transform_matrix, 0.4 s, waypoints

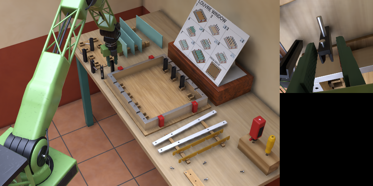R 907 189 50, 0 0 -100, 83 -56 0, 32. Base. Camera -522 -841 1493, 62 37 -69, 51 -86 -1
matrix: 0.562 0.827 -0.004 0.907 0.827 -0.562 0.003 0.189 0.000 -0.005 -1.000 0.050; gripper: 0.032
base: 0.000 0.000 0.000

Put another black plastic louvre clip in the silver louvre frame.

matrix: 0.560 0.828 0.002 0.907 0.828 -0.560 -0.003 0.189 -0.002 0.003 -1.000 0.046; gripper: 0.000
